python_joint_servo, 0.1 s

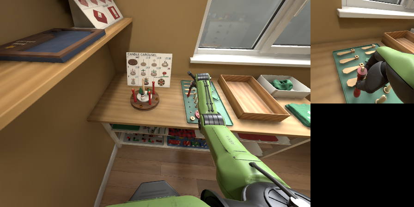R joints 52 17 52 -62 52, 756 -357 122, 33 24 -91, 60 -80 0, 4, tips 15 33 124, 16 59 126, 7 44 66, -10 42 59. Torso joints 668. Base. Camera 130 -8 642, 68 -6 -73, -9 -100 0
arm.servo_j([0.901, 0.299, 0.901, -1.086, 0.902])
arm.gripper.move(0.004)
arm.move_thumb(0.015, 0.033, 0.124)
arm.move_index(0.016, 0.059, 0.126)
arm.move_middle(0.007, 0.044, 0.066)
arm.move_ring(-0.010, 0.042, 0.059)
torso.move(0.668)
base.move(0.000, 0.000, 0.000)

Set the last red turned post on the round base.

arm.servo_j([0.876, 0.282, 1.070, -1.228, 0.900])
arm.gripper.move(0.000)
arm.move_thumb(0.016, 0.041, 0.123)
arm.move_index(0.017, 0.052, 0.124)
